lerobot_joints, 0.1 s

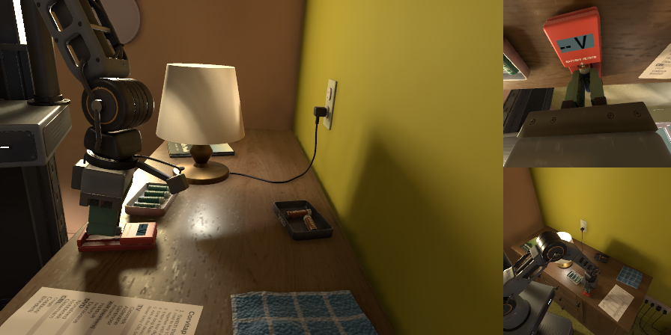R joints -48 49 101 -9 40 -24, 360 306 36, -3 -19 -98, 98 -18 0, 13. Torso joints 455. Camera 851 362 299, -88 33 -34, 33 94 5
{"j1.pos": -48.1, "j2.pos": 49.5, "j3.pos": 100.9, "j4.pos": -9.2, "j5.pos": 39.5, "j6.pos": -24.0, "grip.pos": 14, "t1.pos": 454.7}

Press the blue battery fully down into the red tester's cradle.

{"j1.pos": -46.6, "j2.pos": 47.5, "j3.pos": 105.8, "j4.pos": -4.5, "j5.pos": 30.2, "j6.pos": -29.3, "grip.pos": 0, "t1.pos": 454.7}
